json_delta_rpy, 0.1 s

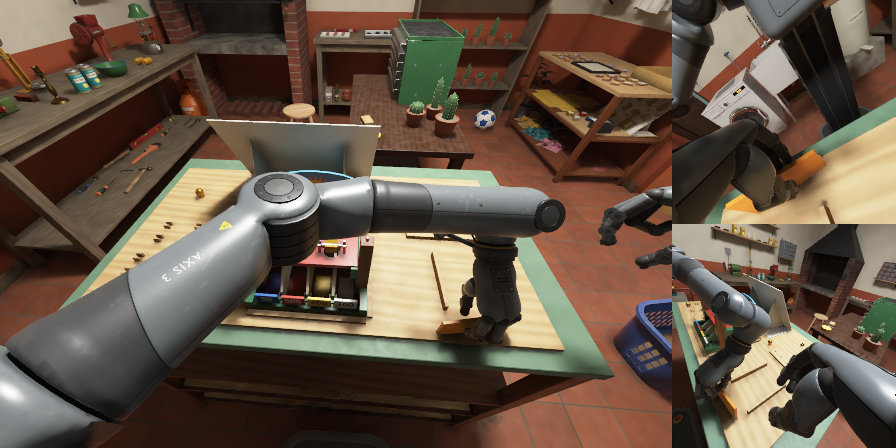R 396 -429 241, -20 36 -91, 87 49 0, 30, tips 17 23 123, 26 70 124, 6 70 124, -13 40 67. L 351 -242 65, 1 0 -100, 99 11 1, 22, tips 17 -27 123, 25 -66 125, 6 -66 125, -13 -40 66. Base. Head 3 46. Camera 131 4 545, 70 3 -72, 5 -100 0

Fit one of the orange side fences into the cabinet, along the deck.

{"left": {"grip": 0.20, "thumb": {"thumb_x": -0.1, "thumb_y": -2.2, "thumb_z": 1.0}, "index": {"index_x": 0.0, "index_y": 4.2, "index_z": -0.2}, "middle": {"middle_x": 0.0, "middle_y": 3.4, "middle_z": 0.2}}}
